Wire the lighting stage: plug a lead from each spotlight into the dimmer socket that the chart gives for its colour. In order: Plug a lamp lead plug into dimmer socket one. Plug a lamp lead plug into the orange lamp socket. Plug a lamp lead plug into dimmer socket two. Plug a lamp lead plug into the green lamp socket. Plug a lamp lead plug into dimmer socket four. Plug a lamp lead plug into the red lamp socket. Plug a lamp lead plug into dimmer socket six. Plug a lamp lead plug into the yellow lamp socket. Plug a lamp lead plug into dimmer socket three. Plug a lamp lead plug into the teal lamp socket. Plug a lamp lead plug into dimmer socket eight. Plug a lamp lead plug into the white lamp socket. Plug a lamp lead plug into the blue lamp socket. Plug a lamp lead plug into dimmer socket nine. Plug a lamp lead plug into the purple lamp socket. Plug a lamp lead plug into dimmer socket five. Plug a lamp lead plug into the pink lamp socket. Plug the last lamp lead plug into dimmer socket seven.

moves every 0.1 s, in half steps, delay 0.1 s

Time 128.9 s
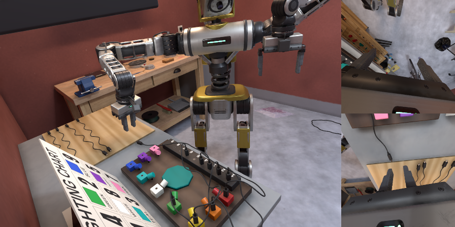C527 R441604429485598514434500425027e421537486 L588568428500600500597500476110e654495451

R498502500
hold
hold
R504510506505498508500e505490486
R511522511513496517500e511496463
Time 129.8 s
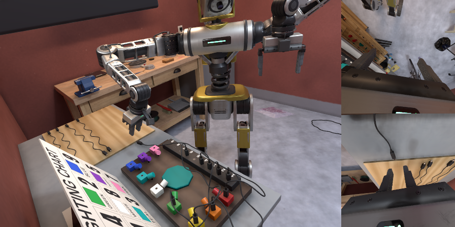C527 R444613434463588528439500421027e425538475 L588568428500600500597500476110e654495451

R505514508507498507500
hold
hold
R502500500500500500500
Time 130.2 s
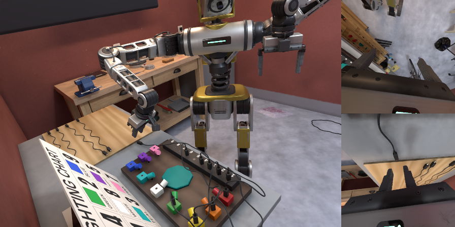C527 R445616435458585532440500420027e428540469 L588568428500600500597500476110e654495451

hold
R500502500
R498512500502500504500
R498526502504500506500
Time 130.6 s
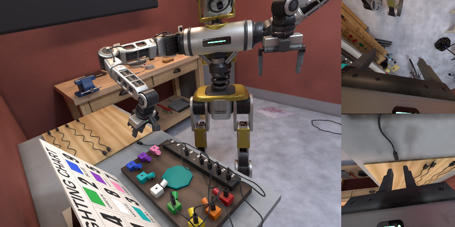C527 R445617435457584532440500420027e429540469 L588568428500600500597500476110e654495451

R500538502507502507500
R500544502505502508500
R500540500502500506500
R500532500
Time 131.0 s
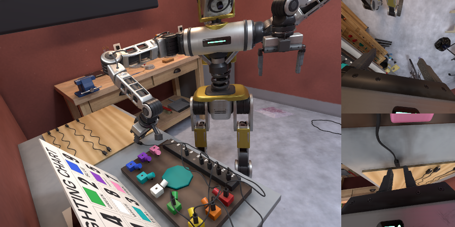C527 R445626435453580536439500421027e432545464 L588568428500600500597500476110e654495451

R500520500
R500508500
R500502500
R500500500500500500472
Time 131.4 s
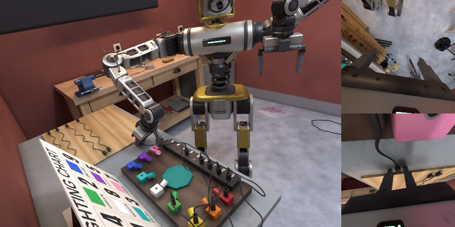C527 R445628436453580536439500421027e432546463 L588568428500600500597500476110e654495451

hold
R500500500
hold
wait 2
R500482498498500498500
